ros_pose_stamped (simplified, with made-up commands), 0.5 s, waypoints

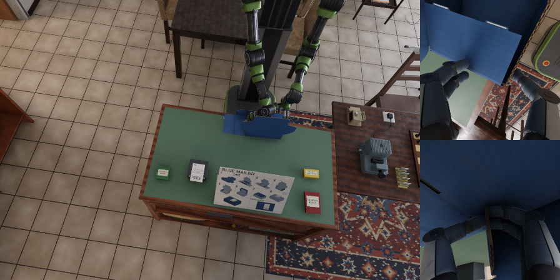R 551 -88 3, 32 -5 -95, 42 90 9, 0, tips 0 -12 123, 12 2 127, -12 1 128. L 456 113 78, 36 -2 -93, -91 -22 -35, 71, tips 0 45 145, 12 -43 145, -12 -44 146. Base. Camera 1498 -374 1797, -43 1 -90, -9 99 5
right_pose: {position: {x: 0.5507, y: -0.0878, z: 0.0031}, orientation: {x: 0.221, y: 0.961, z: 0.011, w: 0.163}}
right_gripper: {position: 0.0000}
right_thumb: {thumb_x: 0.0000, thumb_y: -0.0117, thumb_z: 0.1234}
right_index: {index_x: 0.0115, index_y: 0.0018, index_z: 0.1268}
right_middle: {middle_x: -0.0115, middle_y: 0.0010, middle_z: 0.1282}
left_pose: {position: {x: 0.4563, y: 0.1131, z: 0.0776}, orientation: {x: -0.765, y: 0.617, z: -0.149, w: 0.107}}
left_gripper: {position: 0.0712}
left_thumb: {thumb_x: 0.0000, thumb_y: 0.0451, thumb_z: 0.1454}
left_index: {index_x: 0.0115, index_y: -0.0426, index_z: 0.1450}
left_middle: {middle_x: -0.0115, middle_y: -0.0438, middle_z: 0.1464}
base: {forward: 0.0000, left: 0.0000, turn_left: 0.000}

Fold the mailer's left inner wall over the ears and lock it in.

right_pose: {position: {x: 0.5476, y: -0.0894, z: -0.0099}, orientation: {x: 0.219, y: 0.962, z: 0.007, w: 0.161}}
right_gripper: {position: 0.0001}
right_thumb: {thumb_x: 0.0000, thumb_y: 0.0015, thumb_z: 0.1181}
right_index: {index_x: 0.0115, index_y: -0.0103, index_z: 0.1217}
right_middle: {middle_x: -0.0115, middle_y: -0.0106, middle_z: 0.1215}
left_pose: {position: {x: 0.4588, y: 0.1127, z: 0.0710}, orientation: {x: -0.769, y: 0.614, z: -0.112, w: 0.138}}
left_gripper: {position: 0.0763}
left_thumb: {thumb_x: 0.0000, thumb_y: 0.0469, thumb_z: 0.1454}
left_index: {index_x: 0.0115, index_y: -0.0472, index_z: 0.1482}
left_middle: {middle_x: -0.0115, middle_y: -0.0453, middle_z: 0.1464}
base: {forward: 0.0000, left: 0.0001, turn_left: 0.000}
